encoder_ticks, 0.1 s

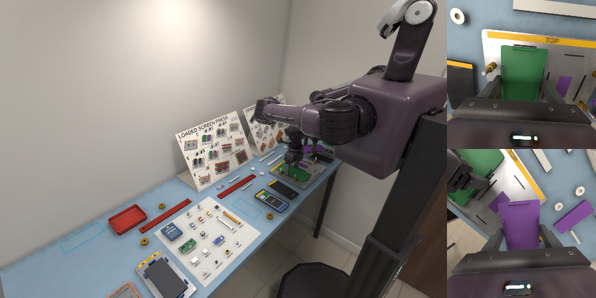R joints 89 47 -112 101 -68 -6 -103, 452 -222 90, 0 0 -100, 92 -40 0, 77. L joints 79 0 -112 79 -65 -7 2, 413 -52 30, 0 -1 -100, 21 -98 1, 85. Torso joints 848. Base. Camera -253 808 774, 72 -47 -51, -55 -84 -1
3055,2581,777,3202,1276,1984,877,77,2945,2051,768,2946,1304,1972,2065,85,848,0,0,2048

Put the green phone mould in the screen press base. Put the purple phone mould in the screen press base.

3055,2581,777,3202,1275,1984,877,69,2944,2050,768,2945,1304,1971,2065,100,848,0,0,2048
